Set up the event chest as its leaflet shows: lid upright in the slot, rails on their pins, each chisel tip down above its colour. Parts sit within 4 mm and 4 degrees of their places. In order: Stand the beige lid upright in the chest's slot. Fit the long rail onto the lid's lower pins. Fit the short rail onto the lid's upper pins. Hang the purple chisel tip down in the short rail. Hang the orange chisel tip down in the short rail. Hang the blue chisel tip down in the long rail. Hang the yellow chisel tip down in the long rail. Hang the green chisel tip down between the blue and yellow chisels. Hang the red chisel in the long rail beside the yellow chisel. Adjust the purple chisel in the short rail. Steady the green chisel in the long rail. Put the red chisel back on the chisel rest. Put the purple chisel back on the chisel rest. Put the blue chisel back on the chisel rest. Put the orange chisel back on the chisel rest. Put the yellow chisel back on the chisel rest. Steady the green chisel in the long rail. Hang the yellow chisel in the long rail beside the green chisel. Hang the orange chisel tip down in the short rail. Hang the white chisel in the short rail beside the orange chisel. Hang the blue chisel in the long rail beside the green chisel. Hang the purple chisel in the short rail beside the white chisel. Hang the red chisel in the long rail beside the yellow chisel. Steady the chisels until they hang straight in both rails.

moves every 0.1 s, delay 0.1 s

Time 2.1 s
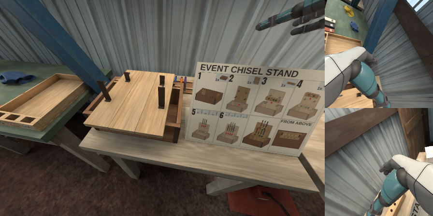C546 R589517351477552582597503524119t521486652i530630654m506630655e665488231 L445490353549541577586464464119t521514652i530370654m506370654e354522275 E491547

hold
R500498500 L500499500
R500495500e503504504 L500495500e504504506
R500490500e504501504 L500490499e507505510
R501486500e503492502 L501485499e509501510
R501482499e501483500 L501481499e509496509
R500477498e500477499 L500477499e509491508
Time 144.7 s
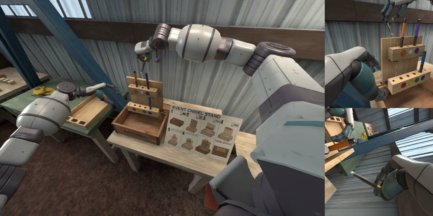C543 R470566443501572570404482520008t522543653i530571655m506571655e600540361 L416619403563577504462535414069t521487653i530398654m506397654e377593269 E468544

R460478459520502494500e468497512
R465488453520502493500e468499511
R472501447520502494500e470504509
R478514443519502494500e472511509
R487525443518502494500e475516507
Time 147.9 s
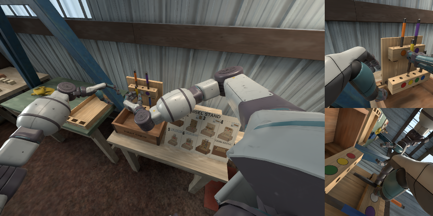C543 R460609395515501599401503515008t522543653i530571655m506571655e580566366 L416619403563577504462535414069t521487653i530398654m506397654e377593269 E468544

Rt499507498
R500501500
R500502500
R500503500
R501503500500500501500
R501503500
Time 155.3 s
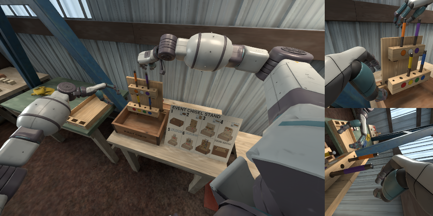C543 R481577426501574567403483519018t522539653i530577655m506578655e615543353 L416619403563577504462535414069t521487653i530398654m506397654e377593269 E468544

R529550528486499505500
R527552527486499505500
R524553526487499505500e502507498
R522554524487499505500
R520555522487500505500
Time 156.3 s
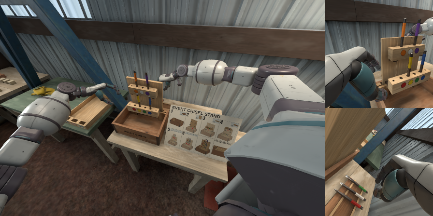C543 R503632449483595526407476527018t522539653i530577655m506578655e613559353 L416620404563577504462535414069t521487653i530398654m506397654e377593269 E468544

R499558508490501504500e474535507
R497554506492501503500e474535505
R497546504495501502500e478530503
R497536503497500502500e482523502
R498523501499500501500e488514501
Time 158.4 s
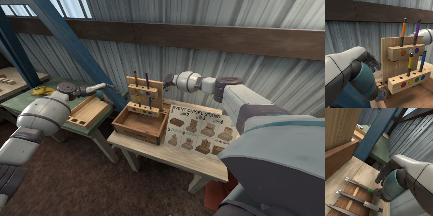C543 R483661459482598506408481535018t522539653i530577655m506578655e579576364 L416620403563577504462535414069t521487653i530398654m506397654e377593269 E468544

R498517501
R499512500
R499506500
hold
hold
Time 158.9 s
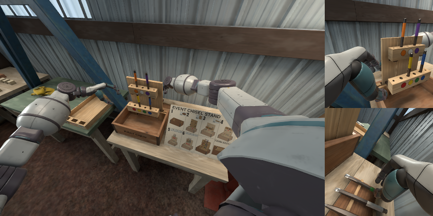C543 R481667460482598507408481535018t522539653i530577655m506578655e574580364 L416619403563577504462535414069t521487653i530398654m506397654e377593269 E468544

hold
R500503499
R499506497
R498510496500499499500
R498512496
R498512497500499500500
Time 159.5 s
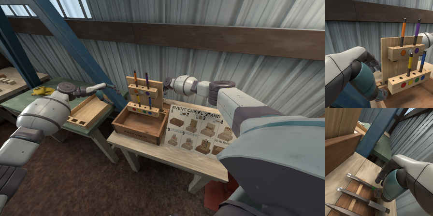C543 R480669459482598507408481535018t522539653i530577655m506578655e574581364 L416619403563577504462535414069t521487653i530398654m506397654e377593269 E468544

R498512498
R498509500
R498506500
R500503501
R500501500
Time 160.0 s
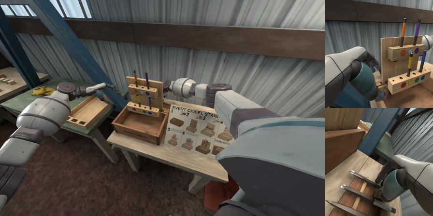C543 R480675458482598506408481534018t522539653i530577655m506578655e572585363 L416619403563577504462535414069t521487653i530398654m506397654e377593269 E468544

hold
Rt500502500i500497500m500498500
Rt500506500i500493500m500495500
Rm500495500
Rt500505500i500498499m500495500
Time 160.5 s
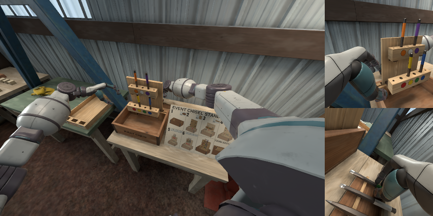C543 R479675458482598506408481534013t522541653i530574655m506575655e571585363 L416619403563577504462535414069t521487653i530398654m506397654e377593269 E468544

Rt500500499m500495500
Rt500504498i500495498m500499499
Rt501511497i500490498m500498498
Rt501517495i500488497m500496498
Rt501518494i499488496m500495498
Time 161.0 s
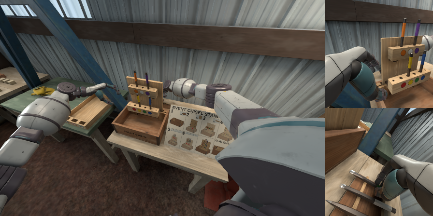C543 R480675458482598507408481534008t522543653i530571655m506572654e571585363 L416619403563577504462535414069t521487653i530398654m506397654e377593269 E468544

hold
hold
R500497500t502514496i500490496m501497498
R501492500t501512497i500491497
R501483500501499500500t501508498i500493498m500499499e509487503
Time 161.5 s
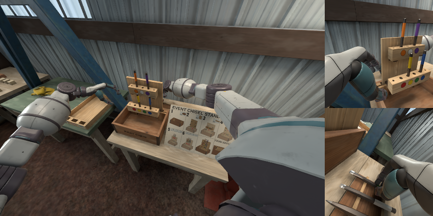C543 R480674458482598506408481534005t521545653i529570655m506571654e572585363 L416619403563577504462535414069t521487653i530398654m506397654e377593269 E468544

R501474499503497500500t500501500i500497499m500501501e514481503
R501461499506496499500t500501500i500498500m500501501
R502451498509494499500
R501454497509494499500t500499501i500500501m500499501
R501475498t500501501i500498501m500497501
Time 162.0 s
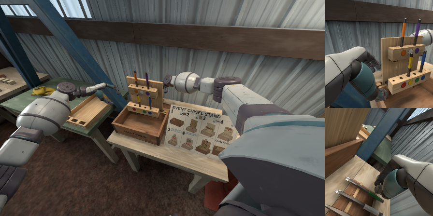C543 R480659458483598514406480527000t521550652i529566654m506570654e581575364 L416619403563577504462535414069t521487653i530398654m506397654e377593269 E468544

R500494499502499500500t500502501m500496500
Rt500501500i500498499m500498500
Rt501504498i500496498m500499499
Rt501504499m500499500
hold
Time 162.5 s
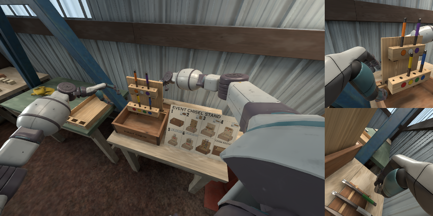C543 R481653458483597518405479524000t521550653i529565655m506567654e585572363 L416619403563577504462535414069t521487653i530398654m506397654e377593269 E468544

hold
hold
R500505501499501500500
R501510502498501500500t500501499i500499500m500501500
R501517502496502501500t500495500i500505500m500506500
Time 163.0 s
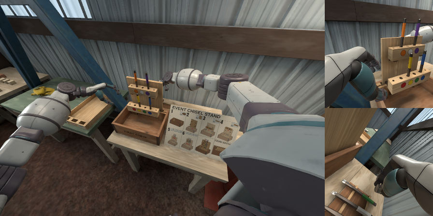C543 R480653458483597518405479524000t521550653i530565655m506566654e584572364 L416619403563577504462535414069t521487653i530398654m506397654e377593269 E468544

R502522504494503501500t500490500i500506499m500510500
R501526504493504501500t500490500i500509499m500510500
R501527504493504500500t500493500i500509500
R501520503495503500500i500506501
R501513502497502500500
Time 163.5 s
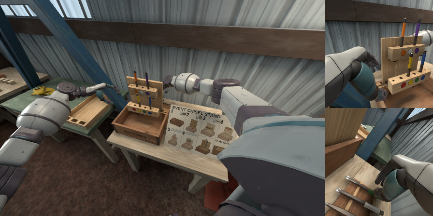C543 R481664459482598509407480531015t521540653i530575654m506577654e577579363 L416619403563577504462535414069t521487653i530398654m506397654e377593269 E468544

R501506501
R500502500
hold
hold
hold
R499502500
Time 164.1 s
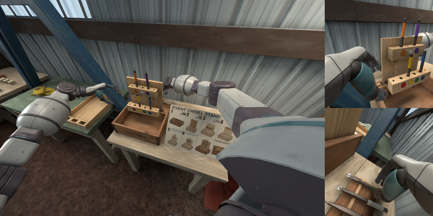C543 R481668460482598506407481533018t521539653i530577655m506578654e575581363 L416619403563577504462535414069t521487653i530398654m506397654e377593269 E468544

R499504499
R499506498e499500500
R499506498
R498505498
R498506498
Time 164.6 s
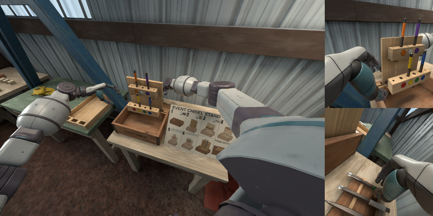C543 R481670459482598507408481533018t521539653i530577655m506578654e574582363 L416619403563577504462535414069t521487653i530398654m506397654e377593269 E468544

R499506498
R499506499
R499505499
R498505500
R499504500
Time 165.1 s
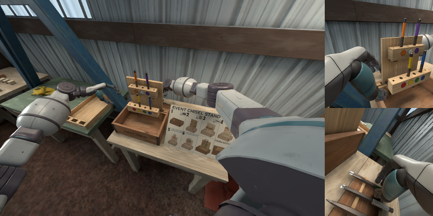C543 R480673458482598506407481533018t521539653i530577655m506578654e573583363 L416619403563577504462535414069t521487653i530398654m506397654e377593269 E468544

R498504500
R499504500
R499504500
R500505501
R500505501
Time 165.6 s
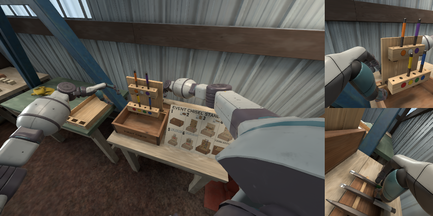C543 R480675458482598507407481533018t521539653i530577655m506578654e572585363 L416619403563577504462535414069t521487653i530398654m506397654e377593269 E468544

R499505500
R499504500
R500500500
hold
hold
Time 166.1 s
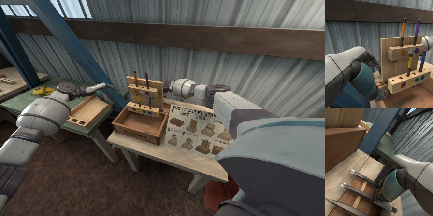C543 R480675459483598506407481533018t521539653i530577655m506578654e570586363 L416619403563577504462535414069t521487653i530398654m506397654e377593269 E468544

hold
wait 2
Rt500502500i500497500m500498500
Rt500505500i500494500m500496500
Ri500494500m500496500
Rt500504500i500494499m500496500
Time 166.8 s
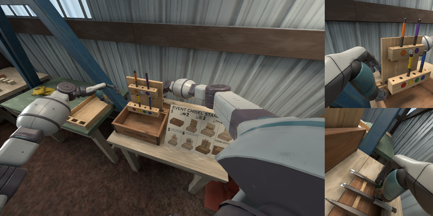C543 R480676459482598507407481533014t521541653i530575655m506576654e571586363 L416619403563577504462535414069t521487653i530398654m506397654e377593269 E468544

Rt500499500i500499499m500495500
Rt500502499i500497499m499500500
Rt501509497i500493498m500499499
Rt502516495i500490497m500498498
Rt502518495i500488496m500496498
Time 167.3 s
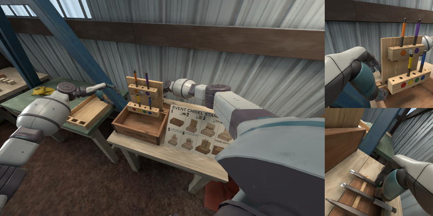C543 R480675459482598507407481533010t521542653i530572655m506573654e571586363 L416619403563577504462535414069t521487653i530398654m506397654e377593269 E468544

Rt502515495
Rm500495498
hold
hold
R500497499t501512497i499489496
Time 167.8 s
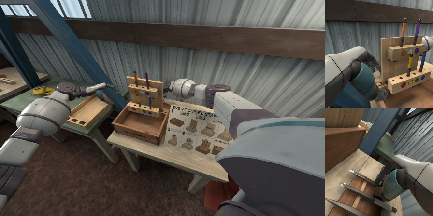C543 R480676459482598507408481533007t522545652i531572655m506573654e571586363 L416619403563577504462535414069t521487653i530398654m506397654e377593269 E468544

R501492499t501510497i499490496m501496498
R501481500501499500500t501508498i499491497m501497498
R502471500502498500500t501508498i499492498m500497499
R502459499504497500500t501507498i499493498m500498499
R502451497507496499500e526471503
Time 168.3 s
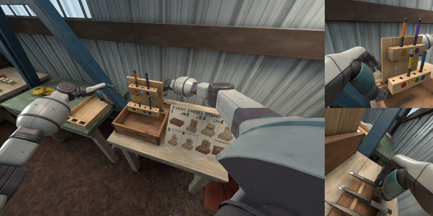C543 R480669458482598508407481531008t521544653i530571655m506573654e575582363 L416619403563577504462535414069t521487653i530398654m506397654e377593269 E468544

R502442497509495499500t501507498i500494498e528465503
R501438497511494498500e527465501
R500438496511493498500t501506498e524467500
R498437496511493498500e521468499
R497436496512494497500i500495498e519469499
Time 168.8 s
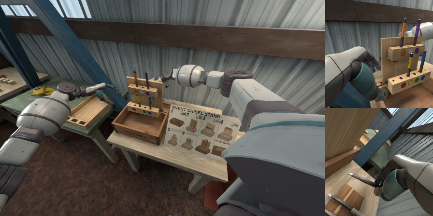C543 R480641458484596523404479520008t521543653i530571655m506573654e588566364 L416619403563577504462535414069t521487653i530398654m506397654e377593269 E468544

R496436495512495497500t501506499e517470498
R494438494512496497500e514471498
R493437494513496497500e512472498
R490438492513496497500e509473498
R488440490513497497500
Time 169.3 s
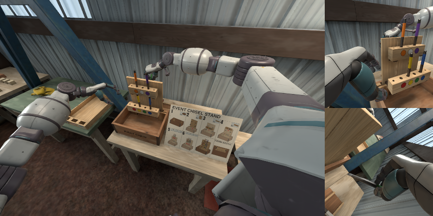C543 R478609456486590542402482507009t521543653i530571655m506573654e597551362 L416619403563577504462535414069t521487653i530398654m506397654e377593269 E468544

R484440488514498497500
R483442485515499496500
R480445481515500495500e499478500
R477447477516501496500e496479501
R473452471517502496500
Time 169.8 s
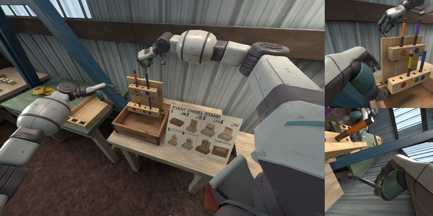C543 R469576449491575565401489500009t521543653i530571655m506573654e598537362 L416619403563577504462535414069t521487653i530398654m506397654e377593269 E468544

R471458466518503496500
R470465460518504496500
R470473454519505496500
R474485448519505496500e480501508
R478496444519506497500e478504508
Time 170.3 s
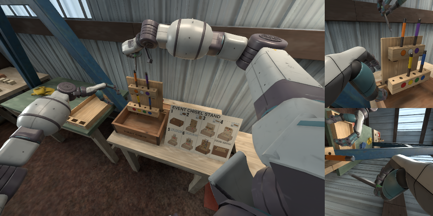C543 R457558433500555584400495503009t521543653i530571655m506573654e593535364 L416619403563577504462535414069t521487653i530398654m506397654e377593269 E468544

R486508442518507497500e477509508
R492516441517506497500e477513508
R501528444515506497500e479518507
R507535447514506497500e482522507
R513538452513505497500e484524504
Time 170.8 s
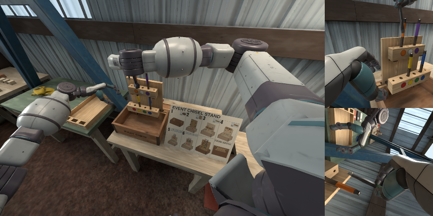C543 R451561405511527596401498512009t521543653i530571655m506573654e582540368 L416620403563577504462535414069t521487653i530398654m506397654e377593269 E468544

R517544457511504497500e487528502
R520549464509504497500e491531501
R522552472508503497500e496532499
R524552485507502497500e504529495
R524551497505502497500e512525493
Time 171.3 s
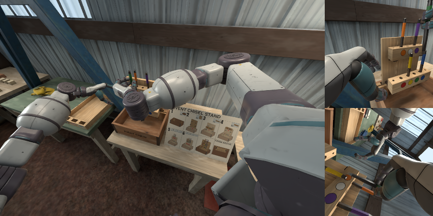C543 R459581384518509598402498518009t521543653i530571655m506573654e578553369 L416619403563577504462535414069t521487653i530398654m506397654e377593269 E468544

R521545508503501498500e517518492
R517540516502500498500e518513493
R513531520e517507495
R509523519500499499500
R505513514
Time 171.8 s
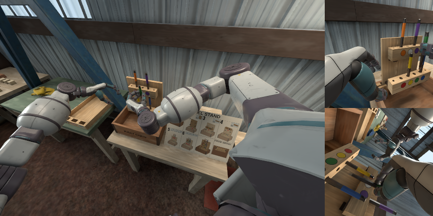C543 R469603388519502598402500519009t521543653i530571655m506573654e585562366 L416619403563577504462535414069t521487653i530398654m506397654e377593269 E468544

R504508509
R502503504
hold
hold
hold
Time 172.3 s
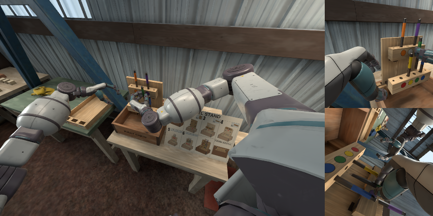C543 R471607392518502598402501518009t521543653i530571655m506573654e588563364 L416619403563577504462535414069t521487653i530398654m506397654e377593269 E468544

R499501500500500501500
R499501500500501502500
R498502500500501503500
R497503500500501503500
R498503500500501503500
R499502500500501502500
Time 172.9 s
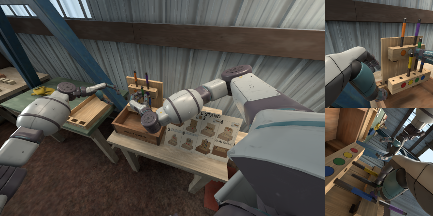C543 R470608392519503598402497519009t521543653i530571655m506573654e587565364 L416619403563577504462535414069t521487653i530398654m506397654e377593269 E468544

R499501500
hold
hold
hold
R501500500500500501500
R501501500
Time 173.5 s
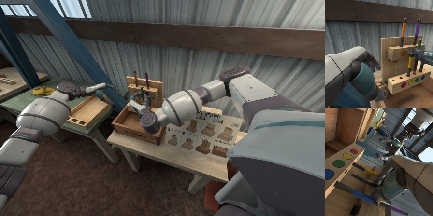C543 R470609392520503598402495520009t521543653i530571655m506573654e586566365 L416619403563577504462535414069t521487653i530398654m506397654e377593269 E468544

R501502500
R500503500
R500504500
R500504500
R500504500
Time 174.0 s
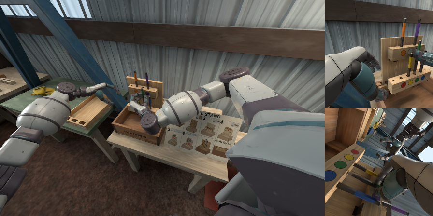C543 R470610392520504598402495520009t521543653i530571655m506573654e586566364 L416619403563577504462535414069t521487653i530398654m506397654e377593269 E468544

R500504500
R500506500e498499501
R500506500
R500505500
R500506499499500500500
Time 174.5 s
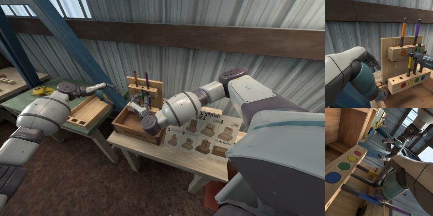C543 R470613393520503598402495520009t521543653i530571655m506573654e585567365 L416619403563577504462535414069t521487653i530398654m506397654e377593269 E468544

R500506499
R500506500
R500506500
R500506500
R500506500
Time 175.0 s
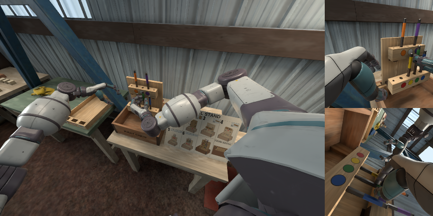C543 R470616393520504598402495520009t521543653i530571655m506573654e585569364 L416619403563577504462535414069t521487653i530398654m506397654e377593269 E468544

R500506501
R500506501
R500506500
R500506499
R500506500
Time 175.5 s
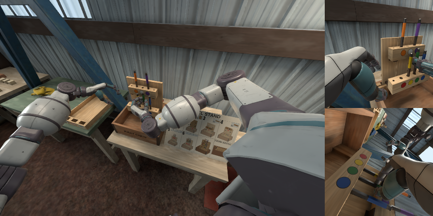C543 R470619393520504598402495520009t521543653i530571655m506573654e584570364 L416619403563577504462535414069t521487653i530398654m506397654e377593269 E468544

R500505500
R500505500
R500504500
hold
Rt500507498i499496499
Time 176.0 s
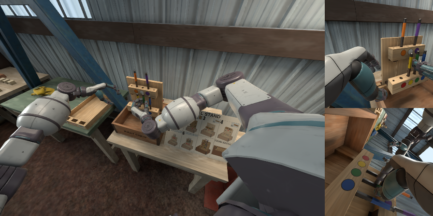C543 R470622393520504598402495520009t521543653i530571655m506573654e584572364 L416619403563577504462535414069t521487653i530398654m506397654e377593269 E468544

hold
hold
hold
hold
R501500499501500500500
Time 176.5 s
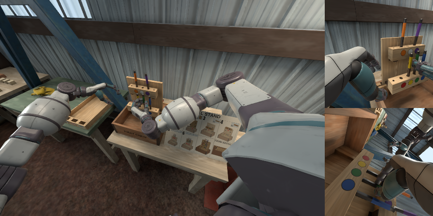C543 R470622393520504598402495520008t521543653i529571655m506573654e584572364 L416619403563577504462535414069t521487653i530398654m506397654e377593269 E468544

R501501499e498499501
R501502499501500500500
hold
R500500499
R500500499t500506499i500496499
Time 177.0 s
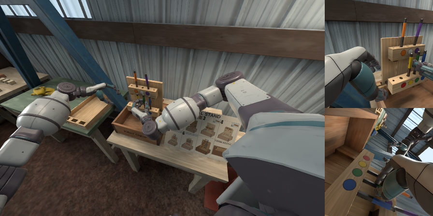C543 R470622392520503598402494520008t521543653i529571655m506573654e584572364 L416619403563577504462535414069t521487653i530398654m506397654e377593269 E468544

Rt500502500i500498500m500499500
Rt500499500i500500499m500501500
R500500500i500501500
Rm500501500
Rt500499500i500501500m500501500
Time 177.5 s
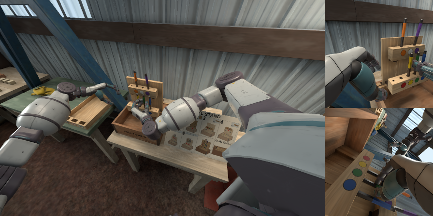C543 R470622392520503598402494520011t521542653i529573655m506574654e583572364 L416619403563577504462535414069t521487653i530398654m506397654e377593269 E468544

Rt500497500i500502500m500503500
Rt500495500i500506500m500505500
Ri500506500
Rt500498500m500502500
hold
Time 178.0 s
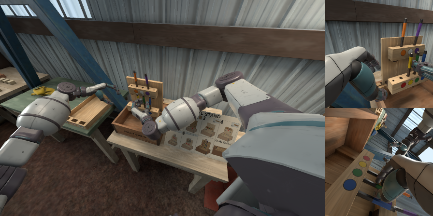C543 R470622392520503598402494520021t521537653i529579655m506579654e583572364 L416619403563577504462535414069t521487653i530398654m506397654e377593269 E468544

R500500498
R499500495
R498499490
R496498485t500501500i500498499
R492493481497500501500t500502499i500497499
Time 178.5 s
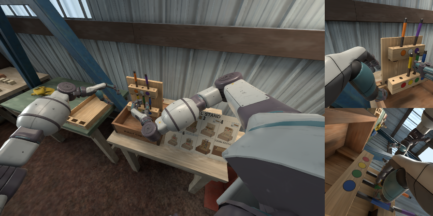C543 R470622389520503598402494520021t521537653i529579655m506579654e582573364 L416619403563577504462535414069t521487653i530398654m506397654e377593269 E468544

R488487481495499501500t501506499i500495499m500499500e490496504
R483476488492498501500t500501500i501500500m500498500e491487506
R479466495490498501500t500501500i501500500m499500500e492480507
R474456505488498502500t500498501i500502501m500499501e493474507
R471450512488498502500m500499500e493468508
